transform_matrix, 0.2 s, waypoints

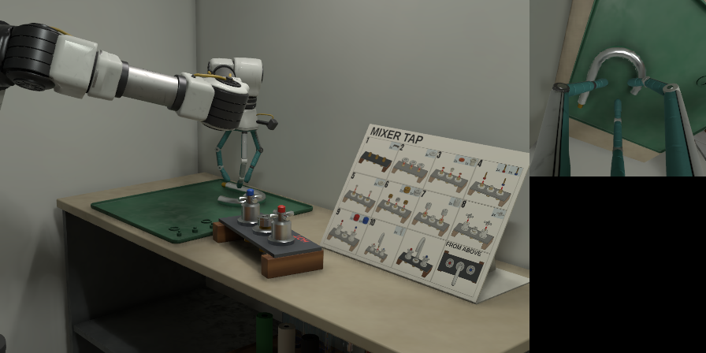R 649 -374 64, 6 12 -99, -87 49 1, 44, tips 0 -29 200, 25 14 199, -25 14 199. Base. Camera -1253 -1153 571, 91 34 -24, 35 -94 1
matrix: -0.486 -0.872 0.059 0.649 -0.864 0.489 0.119 -0.374 -0.133 0.007 -0.991 0.064; gripper: 0.044; thumb: 0.000 -0.029 0.200; index: 0.025 0.014 0.199; middle: -0.025 0.014 0.199
base: 0.000 0.000 0.000

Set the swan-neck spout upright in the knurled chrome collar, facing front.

matrix: -0.474 -0.872 0.121 0.692 -0.846 0.490 0.211 -0.394 -0.244 -0.003 -0.970 0.066; index: 0.025 0.014 0.200
